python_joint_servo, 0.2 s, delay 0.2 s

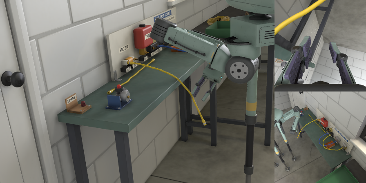R joints 40 112 103 140 -108 -110 -42, 309 -237 751, 69 26 -68, -60 73 -33, 40. Torso joints 523. Base. Camera 865 1191 1361, -17 -92 -35, -97 22 -9
arm.servo_j([0.691, 1.961, 1.804, 2.441, -1.881, -1.922, -0.736])
arm.gripper.move(0.040)
torso.move(0.523)
base.move(0.000, 0.000, 0.000)

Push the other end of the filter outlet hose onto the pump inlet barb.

arm.servo_j([0.978, 1.888, 2.007, 2.280, -1.857, -1.847, -0.385])
torso.move(0.524)
